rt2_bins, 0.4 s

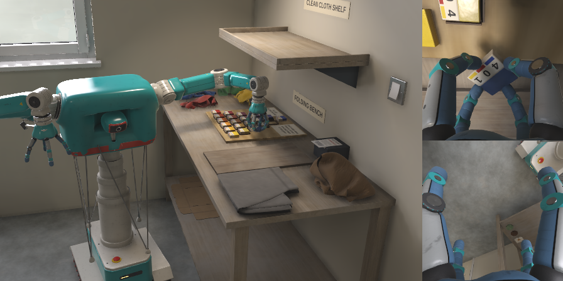R 419 -317 956, 0 1 -100, 0 100 1, 126, tips 0 -73 123, 72 0 123, 0 72 123, -72 0 123. L 301 651 873, 2 0 -100, -57 82 -1, 41, tips 0 27 123, 27 0 123, 0 -27 123, -27 0 123. Base. Camera 1997 -448 1623, -83 41 -38, 44 90 1

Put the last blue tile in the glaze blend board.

0 128 128 128 128 128 128 0 128 128 128 128 128 128 128 128 128 128 128 128 82 187 128 127 128 187 202 128 128 128 128 128 128 128 128 128 128 128 128 128 128 128
